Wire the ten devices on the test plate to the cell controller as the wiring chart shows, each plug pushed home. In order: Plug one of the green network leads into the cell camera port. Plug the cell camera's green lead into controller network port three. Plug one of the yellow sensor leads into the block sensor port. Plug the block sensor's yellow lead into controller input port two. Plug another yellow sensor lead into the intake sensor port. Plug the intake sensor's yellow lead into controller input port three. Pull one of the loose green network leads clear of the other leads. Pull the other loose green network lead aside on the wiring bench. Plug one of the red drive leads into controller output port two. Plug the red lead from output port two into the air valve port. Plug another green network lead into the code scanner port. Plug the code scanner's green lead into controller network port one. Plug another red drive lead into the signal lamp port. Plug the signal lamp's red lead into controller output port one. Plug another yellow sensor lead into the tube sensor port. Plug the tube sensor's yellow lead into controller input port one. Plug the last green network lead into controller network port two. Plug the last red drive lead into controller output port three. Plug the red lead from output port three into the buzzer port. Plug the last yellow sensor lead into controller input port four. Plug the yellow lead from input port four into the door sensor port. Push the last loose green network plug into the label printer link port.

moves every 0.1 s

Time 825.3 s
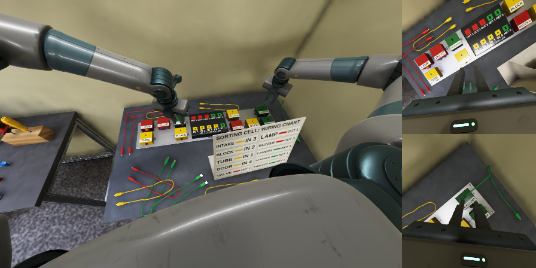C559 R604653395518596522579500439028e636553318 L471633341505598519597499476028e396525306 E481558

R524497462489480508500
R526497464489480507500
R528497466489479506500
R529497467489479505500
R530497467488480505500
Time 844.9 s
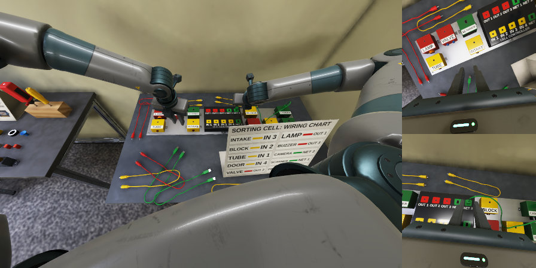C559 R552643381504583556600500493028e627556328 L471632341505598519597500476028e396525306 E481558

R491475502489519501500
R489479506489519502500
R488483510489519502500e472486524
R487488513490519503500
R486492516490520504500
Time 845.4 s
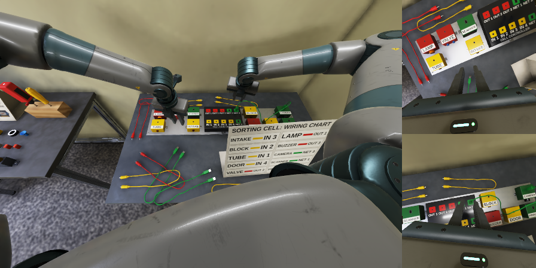C559 R548634384514591539594500466028e617550336 L471633341505598519597500476028e397525306 E481558

R485496518490520504500
R485498519490520505500
R485500519491519505500
R486502518492519506500
R487503518492519507500
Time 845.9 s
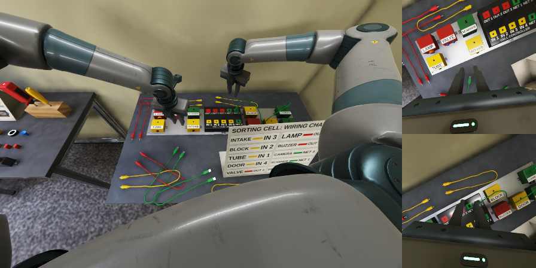C559 R542634392516596521580499440028e607550343 L471633341505598519597500476028e397525306 E481558

R487504518493519508500
R487505519493519508500
R487507518493519508500
R487509517494520508500e479508510
R488510517494520509500
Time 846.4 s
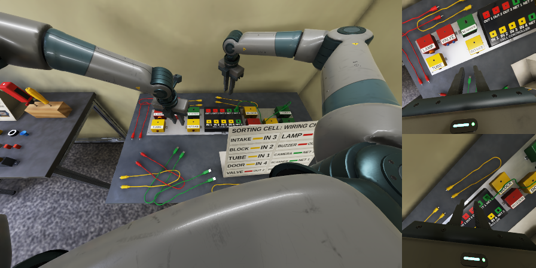C559 R537638401509599506560499420028e599553347 L471633341505598519597500476028e397525306 E481558

R488511516495519509500
R490513515496519510500
R490514514496519510500
R491516513497519510500
R491517512497519510500
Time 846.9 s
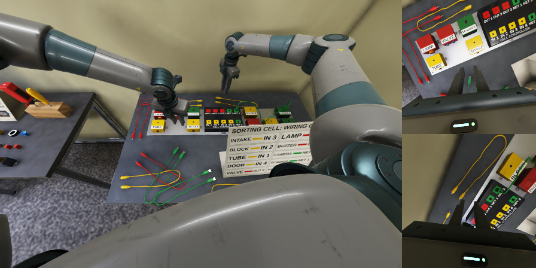C559 R532644408495600497535499406028e594559349 L471633341505598519597500476028e397525306 E481558

R492519510498520511500
R493521509499519511500
R494525507499516509500
R495527507500511506500
R495520505500507504500
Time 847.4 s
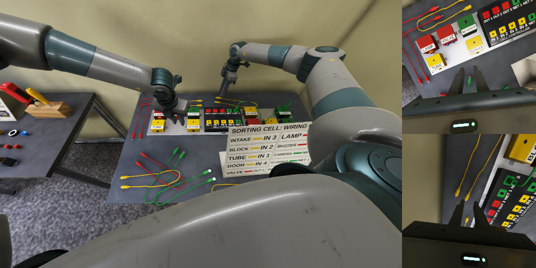C559 R530654412480598497510499401028e594567348 L471633341505598519597500476028e397525306 E481558

hold
R498502500 L499499499
hold
hold
hold
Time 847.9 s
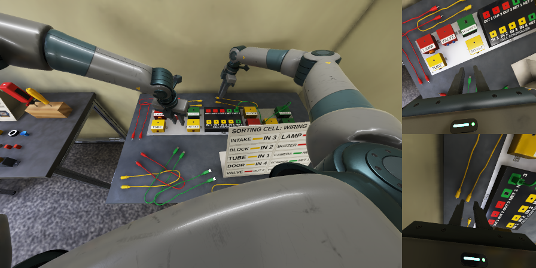C559 R529657413479598498507500400028e593568348 L471633341505598519597499476028e397525306 E481558

hold
L499498499
R499499499e494499502 L499494498
Re493495502 L500489498e500493500
Re491492502 L500484498e500487500
Re491492502 L500481499e500484501
R500499498e491492501 L500480499e500483501
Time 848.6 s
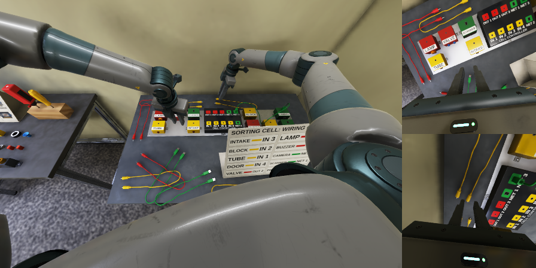C559 R529661413479598498507500400028e592570348 L471632341505598519597499476028e397525306 E481558

Re492493501 L499482499e500486501
R500498498 L499487498e501491501
Le499495500
hold
hold
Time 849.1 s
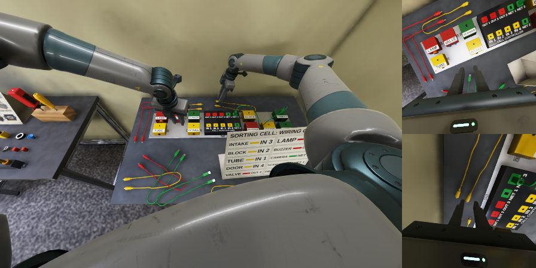C559 R529666413479598498507500400028e591572348 L471633341505598519597499476028e397525306 E481558

R499499499
R498502499500500505500
R496507498500500510500
R495511498499500516500 L500499499
R495513498499500520500
R495513499499500523500
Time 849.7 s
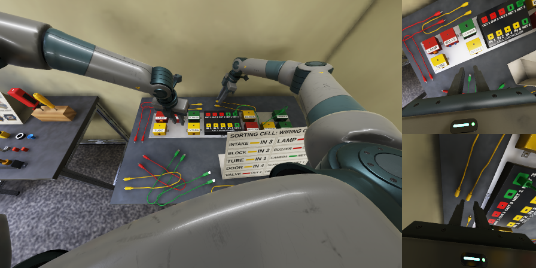C559 R528669413464593497507499400028e594578345 L472632341505598519597499476028e397525306 E481558

R495514499499500524500
R496514499499500523500
R497514499499500522500
R498516499500500516500
R499517498500500510500
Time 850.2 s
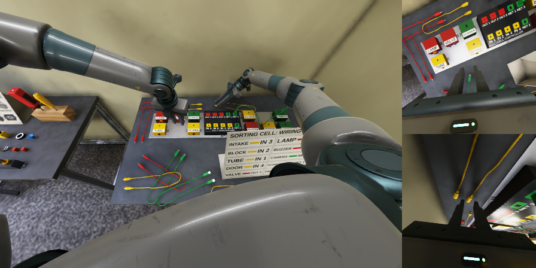C559 R526676413436577495508500400028e593591341 L471633341505598519597499476028e397525306 E481558

R499512498
hold
hold
hold
R499499498500500499472
